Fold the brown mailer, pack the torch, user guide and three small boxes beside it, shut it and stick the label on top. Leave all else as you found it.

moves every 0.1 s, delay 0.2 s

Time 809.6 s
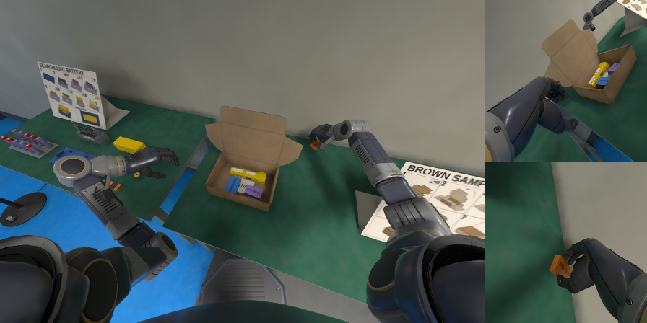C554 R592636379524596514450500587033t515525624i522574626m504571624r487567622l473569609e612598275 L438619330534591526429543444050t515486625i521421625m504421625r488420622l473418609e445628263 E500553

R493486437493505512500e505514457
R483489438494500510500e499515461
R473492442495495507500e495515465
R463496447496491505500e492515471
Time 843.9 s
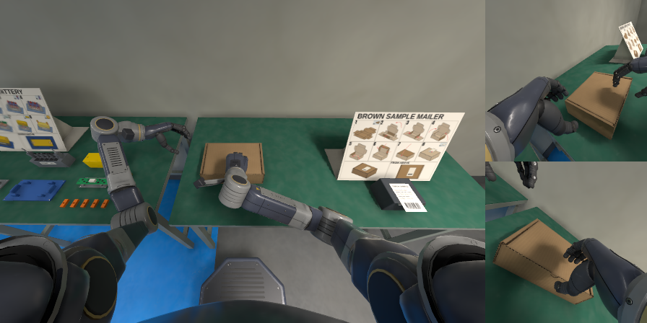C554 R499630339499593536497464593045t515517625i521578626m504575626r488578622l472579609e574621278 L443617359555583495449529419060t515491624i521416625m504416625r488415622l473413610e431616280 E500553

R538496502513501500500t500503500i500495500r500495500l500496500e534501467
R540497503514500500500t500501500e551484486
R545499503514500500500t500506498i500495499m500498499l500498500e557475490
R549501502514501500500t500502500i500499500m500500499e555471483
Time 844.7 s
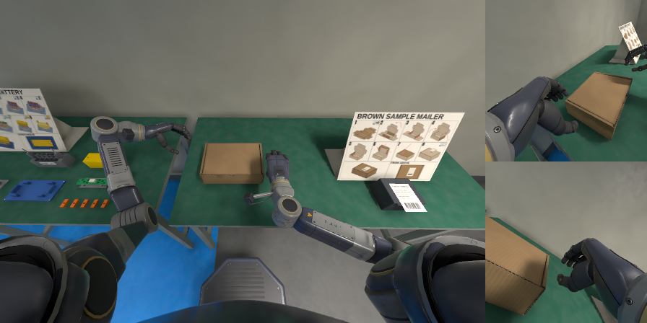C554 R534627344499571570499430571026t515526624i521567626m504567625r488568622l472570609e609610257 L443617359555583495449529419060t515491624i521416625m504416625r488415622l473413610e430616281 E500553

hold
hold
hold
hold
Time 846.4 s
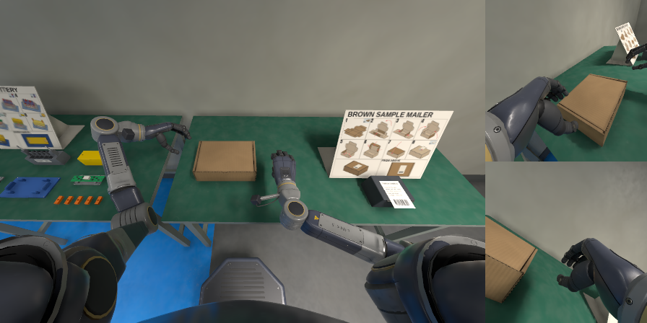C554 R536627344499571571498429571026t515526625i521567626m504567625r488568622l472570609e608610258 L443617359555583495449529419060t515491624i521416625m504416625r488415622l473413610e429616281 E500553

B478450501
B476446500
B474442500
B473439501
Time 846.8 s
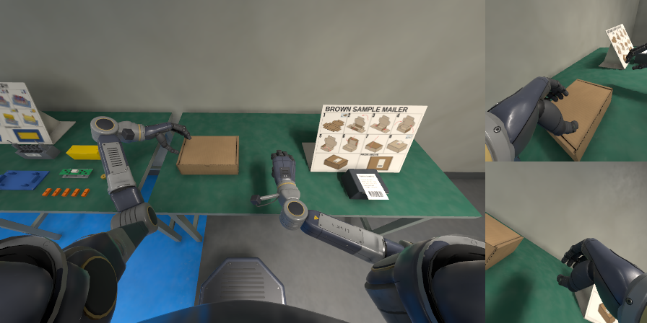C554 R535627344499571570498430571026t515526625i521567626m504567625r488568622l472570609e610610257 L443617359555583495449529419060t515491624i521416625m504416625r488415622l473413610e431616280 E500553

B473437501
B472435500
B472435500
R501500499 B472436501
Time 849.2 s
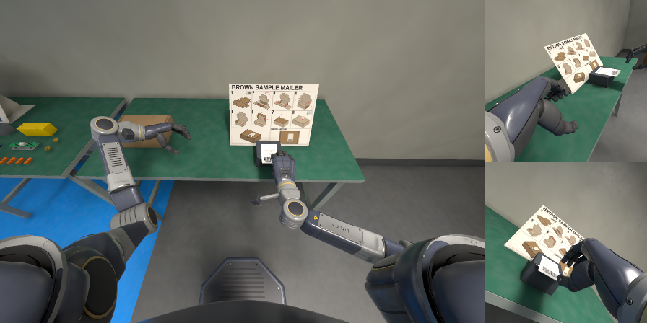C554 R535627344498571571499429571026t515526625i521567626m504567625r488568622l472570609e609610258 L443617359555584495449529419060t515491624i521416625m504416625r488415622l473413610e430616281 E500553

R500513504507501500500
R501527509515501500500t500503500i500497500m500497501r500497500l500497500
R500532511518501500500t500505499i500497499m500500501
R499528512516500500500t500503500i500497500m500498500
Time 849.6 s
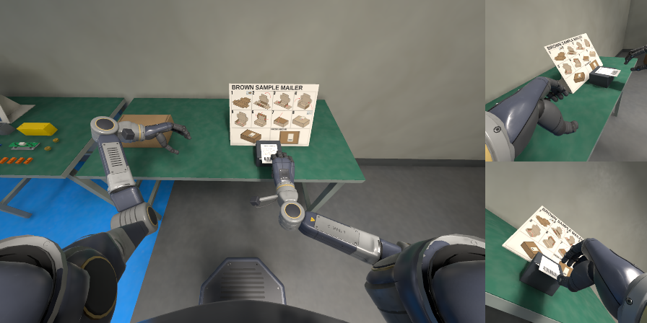C554 R536632347499563578499422563025t515527625i521567626m504567625r488567622l472569609e608612257 L443617359555583495449529419060t515491624i521416625m504416625r488415622l473413610e430616281 E500553

R498518513510500500500t500504499i500497499
R499508514t501507498i500495499m500497499
R500503515t500499500i500501500m500499500
R501501514
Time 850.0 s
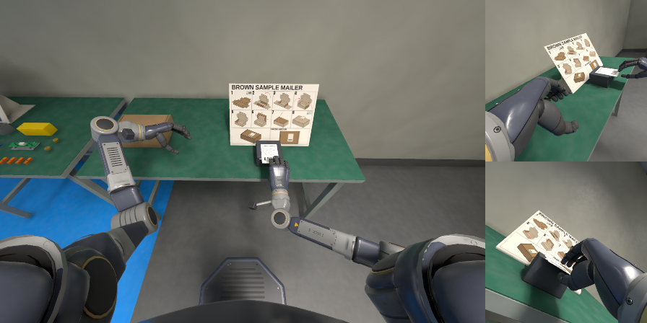C554 R535640353499550587500413550016t515532624i521562625m504565625r488565622l472567609e602616259 L443617359555584495449529419060t515491624i521416625m504416625r488415622l473413610e430616281 E500553

R501500508i500503501
R501499502
hold
Rt500503500i500496500m500496500r500495500l500495500
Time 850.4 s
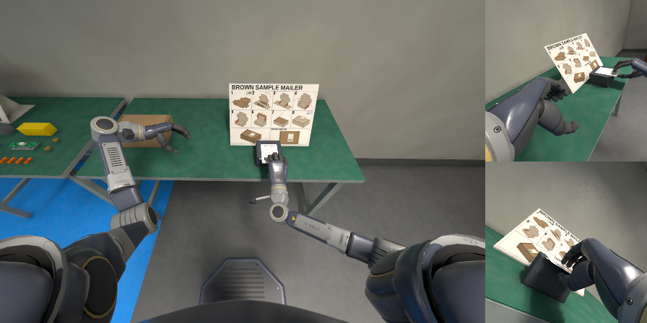C554 R535641357500550587500413550020t515529624i521564626m504564625r488565622l472567609e600617261 L443617359555583495449529419060t515491624i521416625m504416625r488415622l473413610e431616281 E500553

Rt500504500i500494500m500495500l500494500
Rt500504500i500494500m500495500r500494500l500494500
Rt500504500i500494500m500495500r500494500l501494500
Rt500503500i500494500m500495500r500494500l500494500
Rt500503500i500494500m500495500r500494500l500494500
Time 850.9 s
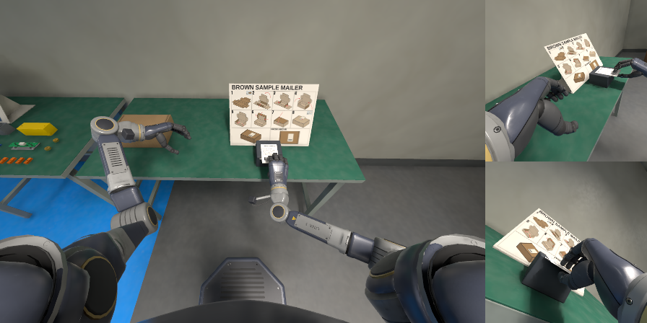C554 R535641357500550587500413550011t515533624i521559626m504559625r488559622l472561609e600617261 L443617359555583495449529419060t515491624i521416625m504416625r488415622l473413610e430616281 E500553

Rt500504500i500496500m500495500r500495500l500495500
Rt500504500i500499499m500495500
Rt500504500m500500499
Rt500503499i500494498m500498498r500498499l500495500
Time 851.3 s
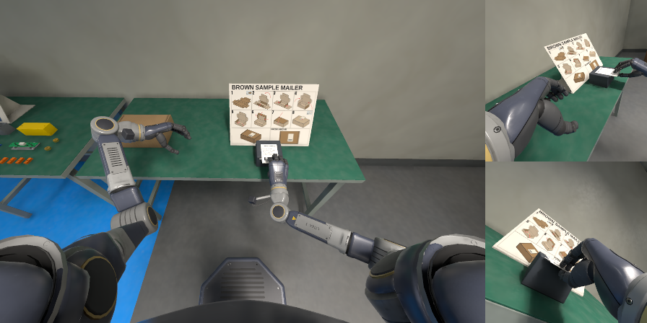C554 R535641357500550587500413550003t515537624i521555627m504555626r487553622l472554610e600617261 L443617359555583495449529419060t515491624i521416625m504416625r488415622l473413610e430616281 E500553

Rt501508497i499492498m500496498r500497499
Rt501513495i499489497m500494498
Rr501497499
Rr501496498
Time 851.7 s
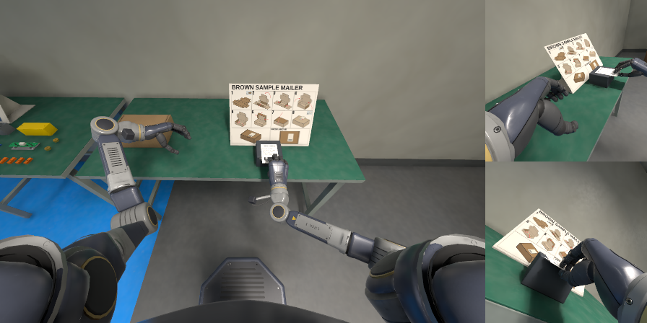C554 R535640357500550587500413550001t515538624i521553626m504554625r487552622l472549610e601617261 L443617359555583495449529419060t515491624i521416625m504416625r488415622l473413610e431616281 E500553

R500500499 L501499500501501501500t500495500i500504500m500504500r500504500l500503500
R500490499 L504500502503506503500t500487500i500512500m500512500r500512500l500511500
R500479499r500497499 L508501504506511506500t500487500i500512500m500512500
R500472499 L509501505507514508500t500493500i500507500m500508500l500506499
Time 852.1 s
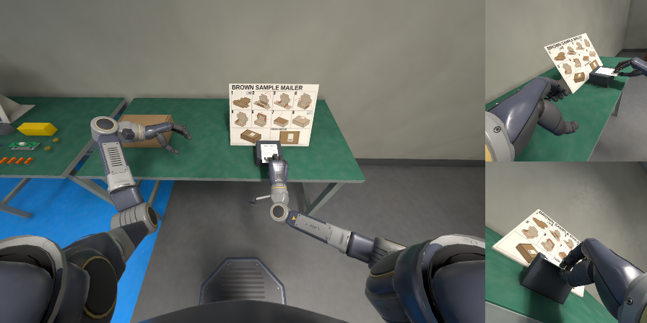C554 R535640357500550587500413550000t515539624i521552626m504553625r487551622l472549610e601617261 L443617360554584495447529420056t515489624i521418625m504418625r488417622l473415610e430615282 E500553

R500468498 L509501504508515508500t500497500m500501500r500505500l500506500
R500464498 L509501504508514508500i500503500m500503500l500502500
R497462499 L509502505507514508500t500497500r500503500l500504500
R484465500 L509502506507514508500m500502500
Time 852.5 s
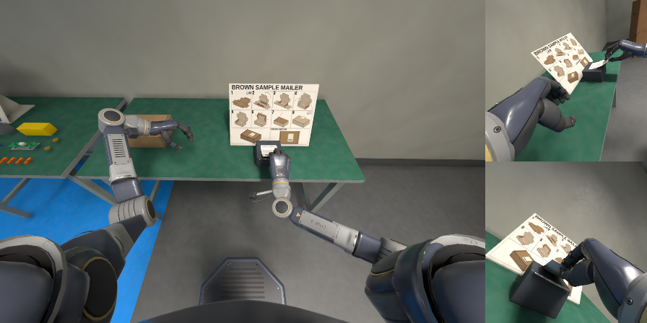C554 R535628357500550586500414550000t515541623i521551626m504552625r487548621l472549610e603615260 L446619362543590494429530437036t515478624i521428625m504427625r488428622l473426609e429611286 E500553

R470472500 L509502505508514508500m500501500
R457484501501501501500e461518518 L508502505508514508500t500496499i500502500m500501500
R448493501501502502500 L508501505508514508500t500501500i500499500m501500500
R447499501 L508501504507513508500t500501500i500500501m500501500
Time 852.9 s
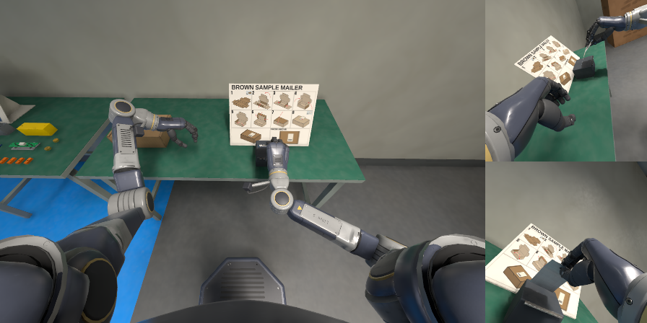C554 R526614357500550586500414550000t515541623i521551626m504552625r487548621l472549610e593620265 L450620365530595497413525457031t515476624i521431625m504430625r488430622l473428609e429606291 E500553

R451501500500501502500 L508501503507513507500t500501500i500499500
R452499500501501502500 L508501503507513507500
R449498501501501502500 L509502504507513508500
R460498500 L509502504507513508500
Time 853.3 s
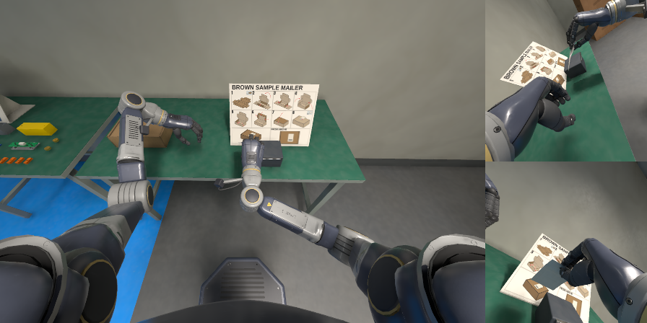C554 R504614358501551586504414551000t515541623i521551626m504552625r487548621l472549610e574623274 L453621367518598502404518478030t515476624i521431626m504431625r488430622l473428609e430602295 E500553

R481499498e484498508 L509502504507514507500
L509501504507514508500
L510501504508514508500
L508501502506510506500
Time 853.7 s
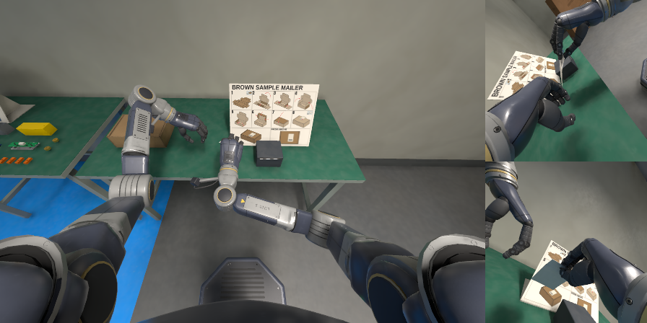C554 R491613358501550586505414550000t515541623i521551626m504552625r487548621l472549610e565622280 L456622370508599510400508500030t515475624i521430625m504431625r488430622l473428609e431598298 E500553

hold
hold
L500499499500500500500
hold
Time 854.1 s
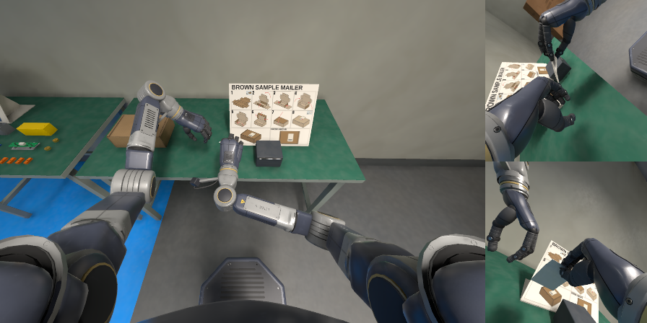C554 R490613358501550587505413550000t515541623i521551626m504552625r487548621l472549610e565622280 L458623372502599515401500512030t515475624i521430625m504431625r488430622l473428609e432597299 E500553

hold
B502504500
B505511500
B509519499
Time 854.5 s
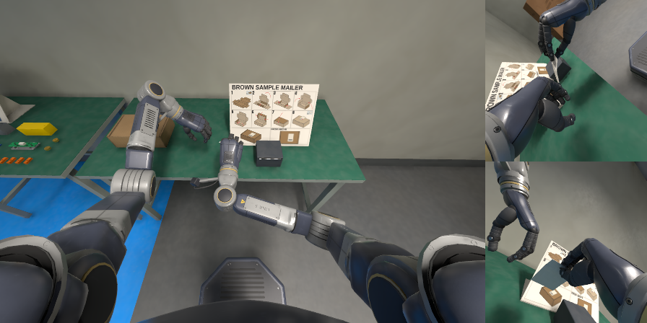C554 R490613358500550587505413550000t515541623i521551626m504552625r487548621l472549610e564622280 L457623372502599515401500512030t515475624i521430625m504431625r488430622l473428609e431597300 E500553

B513527499
B516534500
B518539500
B521545499
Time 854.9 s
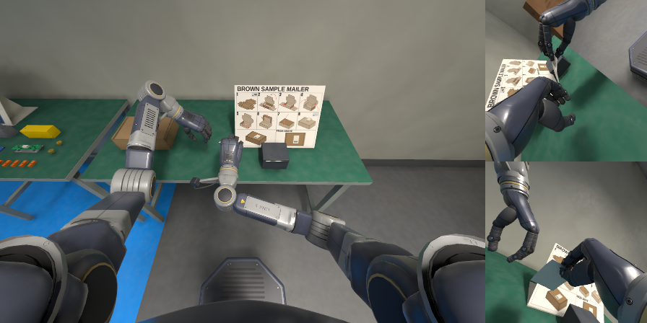C554 R490613358500550587505414550000t515541623i521551626m504552625r487548621l472549610e564622280 L457623372502599515401500512030t515475624i521430625m504431625r488430622l473428609e431597300 E500553

B524550499
L499500499 B526554499
B527558499
B529561499
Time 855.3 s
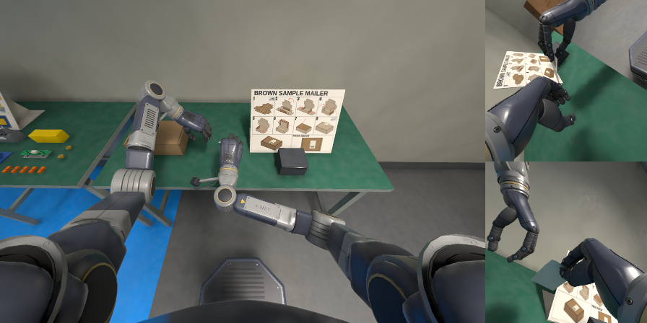C554 R490613358500550587505413550000t515541623i521551626m504552625r487548621l472549610e564622280 L457623372502599515401500512030t515475624i521430625m504431625r488430622l473428609e431597300 E500553

B530562499
B530563499
B529563499
B529563499
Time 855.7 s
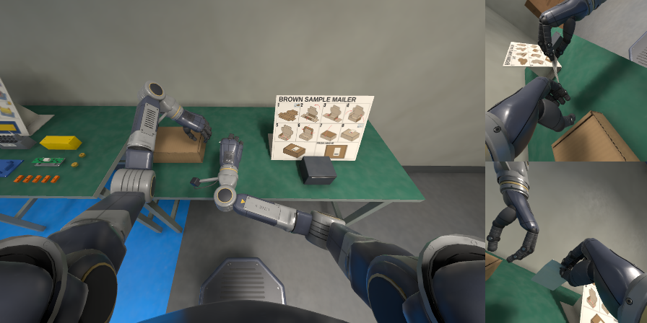C554 R490613358501550587505413550000t515541623i521551626m504552625r487548621l472549610e565622280 L458623372502599515401500512030t515475624i521430625m504431625r488430622l473428609e432597300 E500553

B529561499
B528558499
B526554499
B524550499
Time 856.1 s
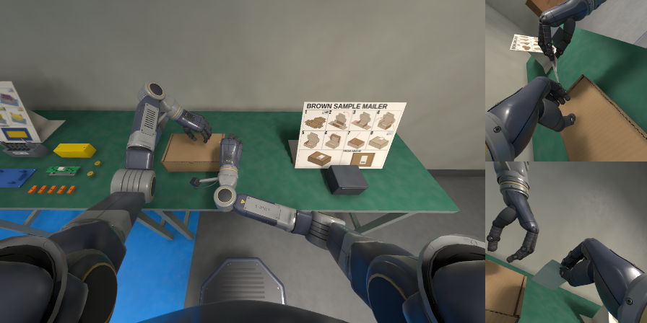C554 R491613358501550587505413550000t515541623i521551626m504552625r487548621l472549610e565622280 L458623372502599515401500512030t515475624i521430625m504431625r488430622l473428609e433597300 E500553

B521545499
B518540500
B516534500
B513527500
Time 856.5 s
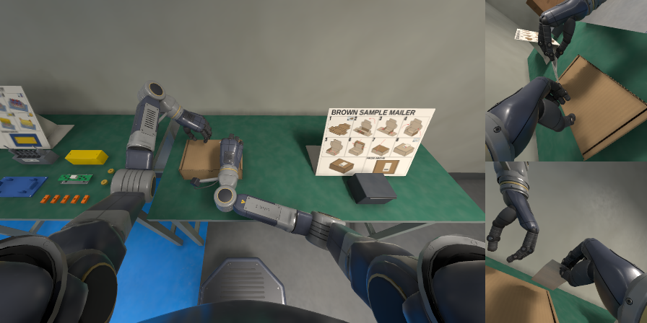C554 R491613358501550587505414550000t515541623i521551626m504552625r487548621l472549610e566622279 L458623371502599515401500512030t515475624i521430625m504431625r488430622l473428609e433597299 E500553

B509519499
B505512499
hold
hold
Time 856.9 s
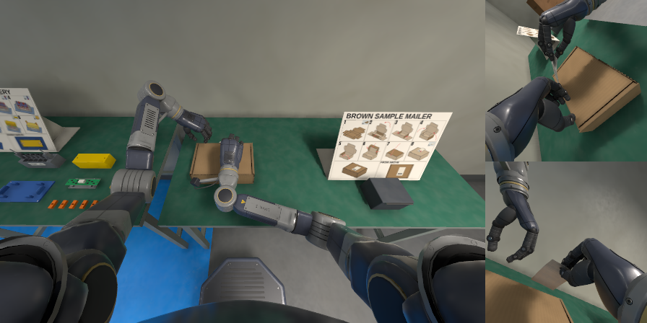C554 R491613358501550587505414550000t515541623i521551626m504552625r487548621l472549610e566622279 L458623371502599515401500512030t515475624i521430625m504431625r488430622l473428609e433597299 E500553

hold
hold
hold
R494507500500499498500
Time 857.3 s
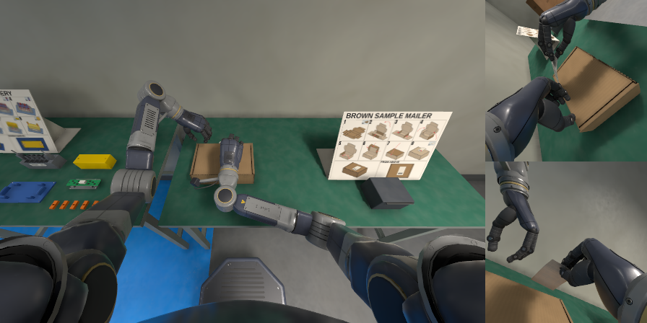C554 R490613358500550587505413550000t515541623i521551626m504552625r487548621l472549610e564622280 L458623372502599515401500512030t515475624i521430625m504431625r488430622l473428609e432597300 E500553

R490514499500497496500
R493517497
R499517495 L502499498
R501517491499500500500
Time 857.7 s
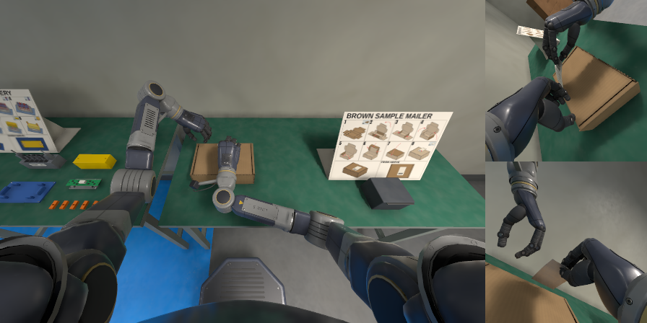C554 R487619357500550587501413550000t515541623i521551626m504552625r487548621l472549610e564622280 L458623372502599515401500512030t515475624i521430625m504431625r488430622l473428609e432597300 E500553

R501518487498500500500 L504500498
R501518487497500500500 L521504495
R501519488497500500500 L539508491
R501519490496500500500 L548509489
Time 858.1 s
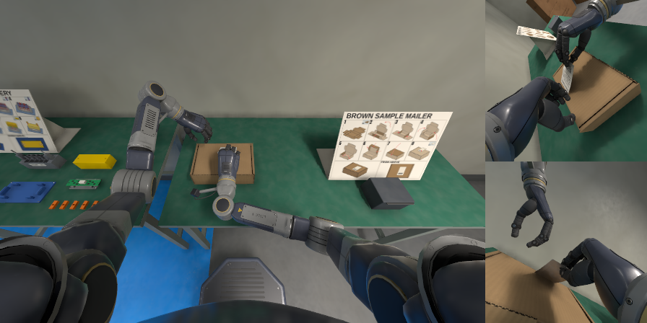C554 R488627353500552585501415552000t515541623i521551626m504552625r487548621l472549610e565624276 L461624371502599515401500512030t515475624i521430625m504431625r488430622l473428609e434598299 E500553

R502518492495500500500 L549509490500499500500
R501511495 L545512490
L537515491
L522518495
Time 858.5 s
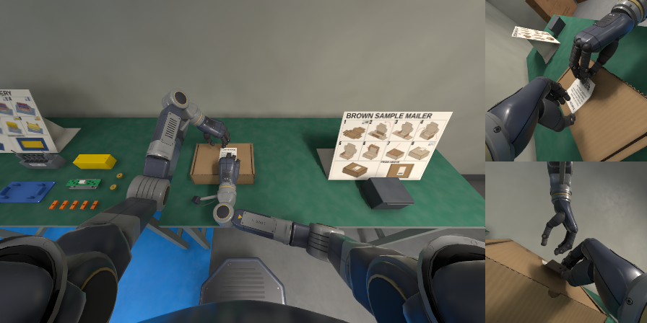C554 R488634350500557582500418557000t515541623i521551626m504552625r487548621l472549610e564625273 L482629367502599515401500511030t515475624i521430625m504431625r488430622l473428609e442604297 E500553

R500499499499500500500t500507498i499494498m500498499 L508519498
Rt500502499i500498499m500499499 L501516499
Rt500499500i500501500m500501500r500501500l500501500 L500511498
Rt500498500i500502500m500502500r500502500l500503500 L500507498
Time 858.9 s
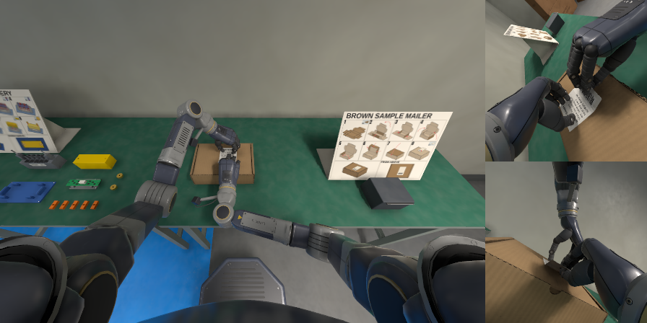C554 R488634350500558582500418558000t515540623i521551626m504552625r487549621l472549610e564625273 L487636366502599515401500511030t515475624i521431625m504431625r488430622l473428609e444607295 E500553

Rt500497500i500504500m500504500r500504500l500504500 L499506499
Rt500497499i500505500m500505500r500505500l499505500 Lt500500501
Rt500493500i500510500m500508500r500511500l499513501
Rt500492500i500508500l500511500 Li501498501
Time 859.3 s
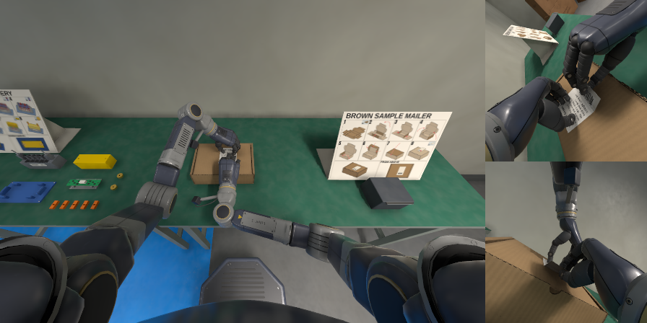C554 R488634351500557582500418557005t515535624i521555625m504556625r487552621l472552609e564625273 L488637367503599515401501511029t515475624i521432625m504431625r488430622l473428609e444608295 E500553

R501499498t500493500r500508500
R501499494t500495500l501504499 Lt500502500
R500499490
R499496486e501501497 Lt499502500
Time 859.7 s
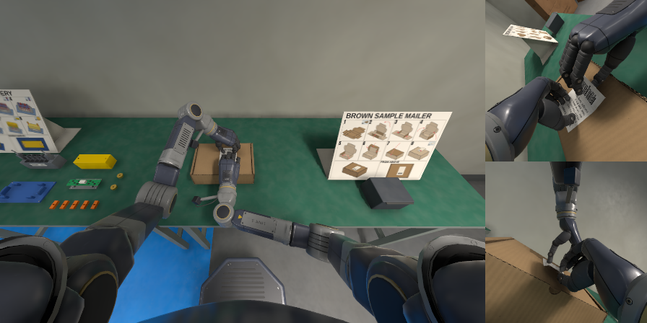C554 R488634350500557582501418557019t516528624i521562625m504562625r487562621l472563609e564626273 L488636367502599515401501511028t516475624i521431625m504431625r488430622l473428609e444608295 E500553

R499494482 Li500498501
R499491481t498499500 Li499498501
R499489482 Lt497503501
R499492486t498502500
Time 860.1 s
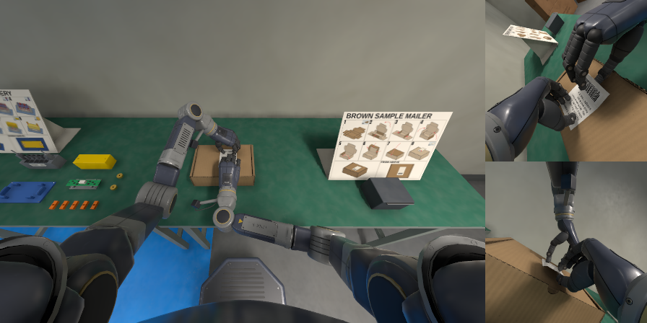C554 R488632345501557582501418557023t515524625i521563625m504562625r487563621l472565609e565626271 L488636366502599515401501511029t517475624i522431625m504431625r488430622l473428609e444608295 E500553

Rt498504499 L499506500501499501500t496503501
R499497495t499505499
Rt499505499 Lt497502500
Rt499505499
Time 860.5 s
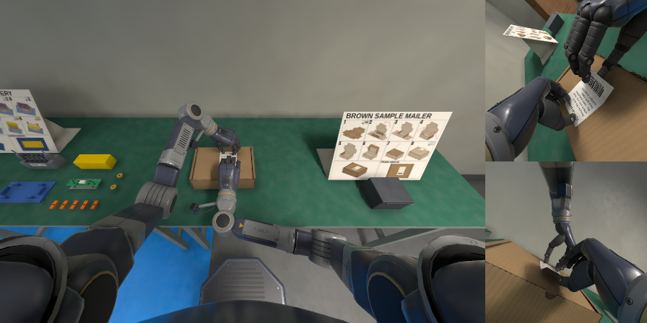C554 R488631343500557582500418557022t514525625i521563625m504562625r487563621l472565609e565627269 L488636366502599516401500511030t515476625i521431626m504431625r488430622l473428609e444608295 E500553

Rt500504499 L499509500
R501500499t501503500 L498511500
R501500497 L498511500
R500500494 Lt501500500
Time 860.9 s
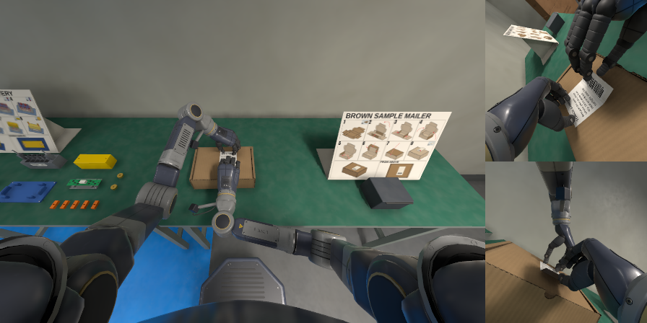C554 R488631343500557582500418557017t514530624i521563625m504562625r487563621l472565609e565627270 L488637367503599516401501511031t513477625i521431625m504431625r488430622l473428609e444608295 E500553

R500499493
R500499492
R501499492
R500499492 Lt502499500
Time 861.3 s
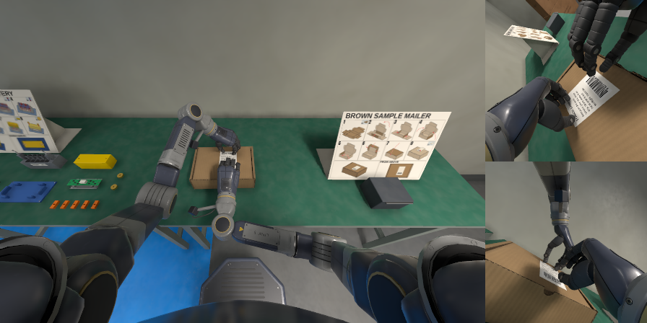C554 R488630340500557582500418557016t515532624i521563625m504562625r487563621l472565609e566628268 L488637367503599516401501511031t513477624i521431625m504431625r488430622l473428609e444608295 E500553

hold
R500500499 Li500498501
Lt503499500
hold
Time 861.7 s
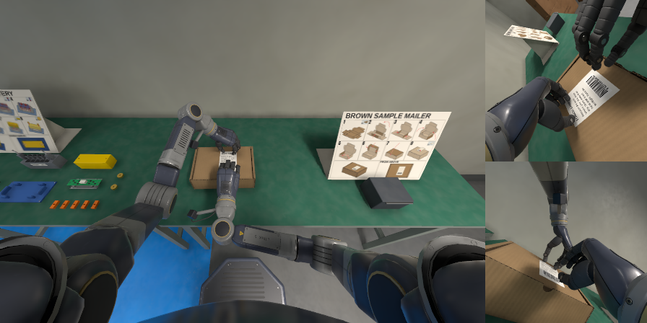C554 R488630338500557582500418557016t515532624i521563625m504562625r487563621l472565609e566628266 L488637367503599516401501511031t513477624i521431625m504431625r488430622l473428609e444608295 E500553

Lt503498500
Lt504498500i501497501
R500501501
hold
Lt504498500
hold
Lt504497500i500498501
hold
R508500504498500500500 L499510499t504501500i499494500m500497500r500497500l499497500
R523498510494499500500e517502486 L499509499t503502500
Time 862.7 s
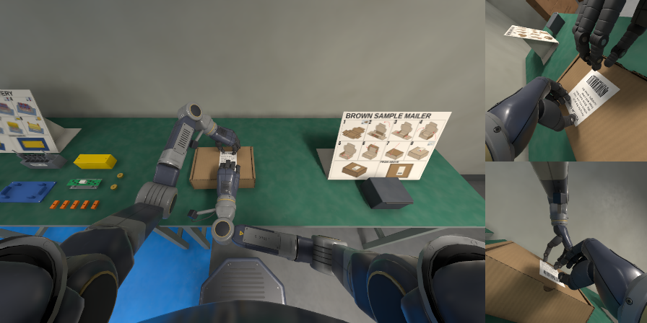C554 R488630338500557582500418557016t515532624i521563625m504562625r487563621l472565609e566628266 L488636367503599516401501511030t515476624i522431626m504431625r488430622l473428609e444608295 E500553

R533497513491498500500e527500485 L499507499t503503500i499493500m500497500
R536496514491497500500e530497490 L499505499499499501500t503504500l500499500
R533499513492497500500 L499504498t503505500
R527507509494498500500 Li500494501
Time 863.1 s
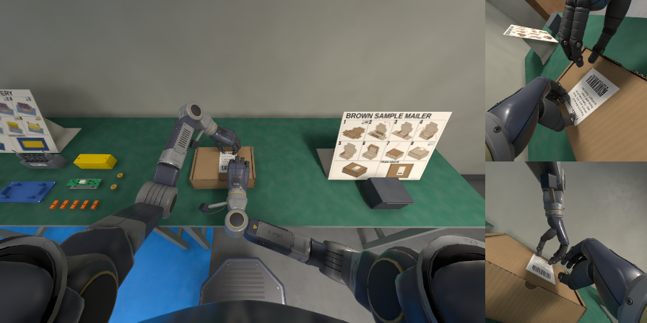C554 R502629343498567574498426567016t515532624i521563625m504562625r487563621l472565609e575628261 L487636367502599515401501510033t516476624i521428625m504428625r488427622l472425609e444608295 E500553

R519513504 Lt502505501
R512516501499500500500
R507514500 L499504495t499500501i501498501m500501500
R503507499 L499504489t499495500i500502500m500502500
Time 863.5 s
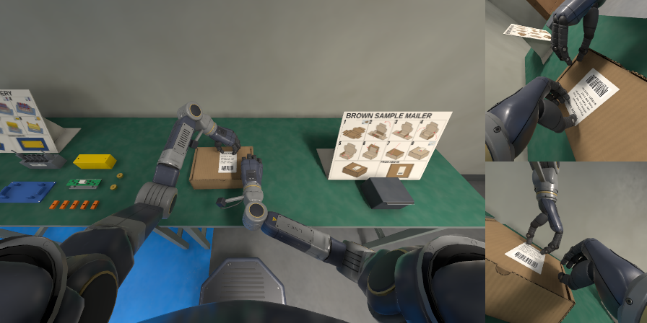C554 R509634345496570571497429570016t515532624i521563625m504562625r487563621l472565609e585625261 L487636367502599516400501510036t517478624i520427625m504428625r488427622l472425609e444608295 E500553

R501503500499501499500t500497501 L499504483t500489498i500506499m500503499
Rt499495501 L499504480t501491498
Rt499493502 L500504480t500497499i501502500m500500499
L500503481t499508502i501496501m500497501
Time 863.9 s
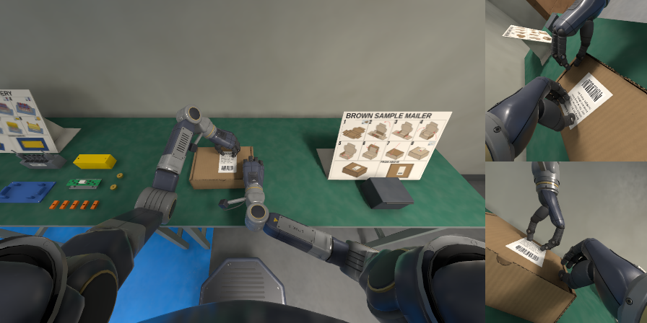C554 R509636345497571571497429571011t516536623i521563625m504562625r487563621l472565609e585625261 L487637361502599516400501510024t516470623i520432624m504430624r488427622l472425609e444612291 E500553

Rt498492502 L500503481t499509502i501494502
R501502500500500500500t498491502 L500503480i501493502
Rt498490502 L500503480i501493501
Rt498489502 L500504481i501494501
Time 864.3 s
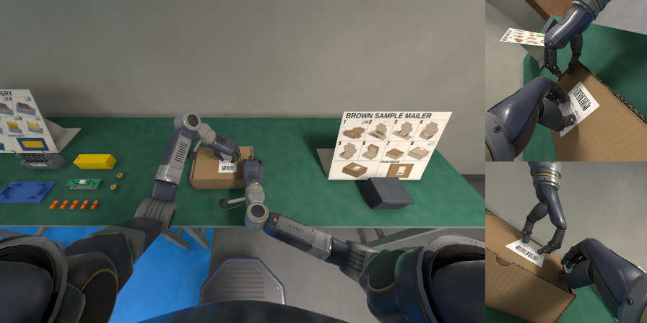C554 R509636345497571571497429571012t516535624i521563625m504562625r487563621l472565609e586625261 L488637354502599516400501510034t514478624i520430625m504428625r488427622l472425609e443617285 E500553

Rt497489502 L500504481t501501500
Rt497488502 L500504480i501497501
R503493500t497479501i500507500m500508500r500507501l500507500 L500498483t501508500i502490500m500493500r500493500l500493500
R509473499500501500500t497468500i500515500m500516500r500515501l500513500 L499485491t501515500i502484500m500488500r500488500l501491500
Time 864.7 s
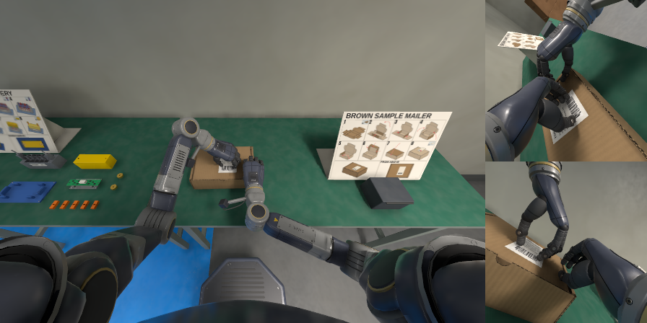C554 R509636345497570571497429570012t516535624i521563625m504562625r487563621l472565609e586625261 L488637346502599516400501510037t514479624i521426626m504428625r488427622l472425609e443620279 E500553

R521462498502501500500t498462497i500521500m500521500r500521500l500518500 L494474497t500512500i501487499
R538470495503501500500t501485499l501513500 L483471498t500506500i499497500l500496500
R550482492504502500500t501501500i500508500 L470477498i499503500l499497500
R554488491504502500500t501510501l500504500 L458484497i499504500l499497500e481494502
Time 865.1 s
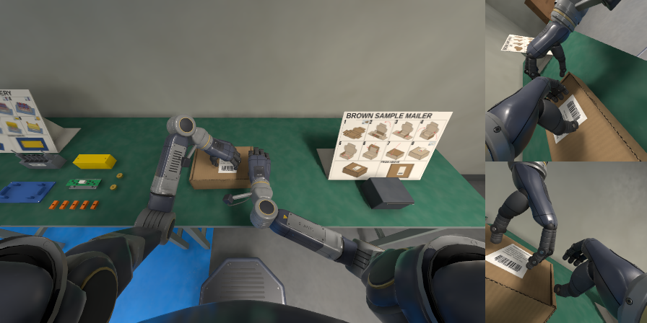C554 R519624344497569572498428569069t514498623i521582626m504582625r487583622l472582609e594621261 L485628343502599515400500510063t515491625i522411625m504416625r488416622l473416609e442619281 E500553

R553489492503502500500t501508501l500503500 L451490497e471493498
R553488492503502500500 L448492498e463490497
R543490493 L448492498e460487495
R522495496 L449491497e458484493
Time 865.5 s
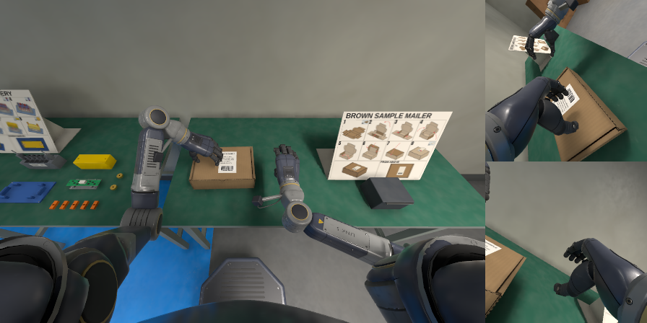C554 R542618341499565576500424565061t515509625i521584626m504584625r487585621l473587609e615605253 L464623342502599516400500510061t515491625i521416625m504416625r488415622l472413609e430616280 E500553

L449492497e458482491
L448492498e459479490
L448492498e460475489
R500500499501500500500 L449491498e461472487
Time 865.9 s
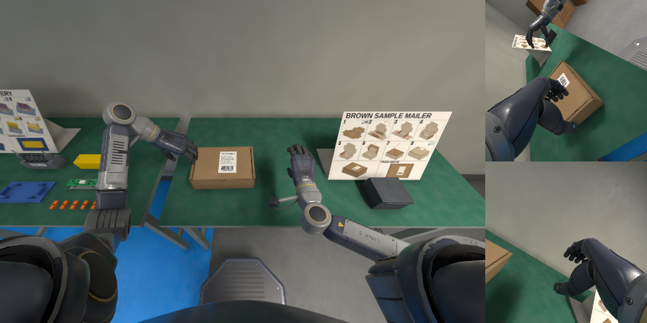C554 R548617341499565576500424565060t515509625i521584626m504584625r487585621l473587609e620601249 L439619341502599515400500510061t515491625i521416625m504416625r488415622l472413609e412608276 E500553

L459493497e470476489
L480496498e486487495
hold
hold
